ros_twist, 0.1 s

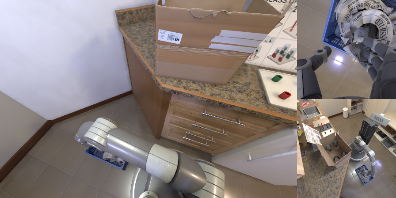R 127 686 320, 1 16 -99, 30 -94 -15, 75, tips 0 -50 176, 30 48 178, 0 48 178, -30 48 178. Base. Camera 10 178 1311, 57 17 -81, 29 -96 0

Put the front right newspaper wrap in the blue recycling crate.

twist: {linear: {x: 0.000, y: 0.000, z: 0.000}, angular: {x: 0.00, y: 0.00, z: 0.00}}
gripper: {position: 0.075}
thumb: {thumb_x: 0.000, thumb_y: 0.000, thumb_z: 0.000}
index: {index_x: 0.000, index_y: 0.000, index_z: 0.000}
middle: {middle_x: 0.000, middle_y: 0.000, middle_z: 0.000}
ring: {ring_x: 0.000, ring_y: 0.000, ring_z: 0.000}
cmd_vel: {linear: {x: 0.000, y: 0.000}, angular: {z: 0.00}}
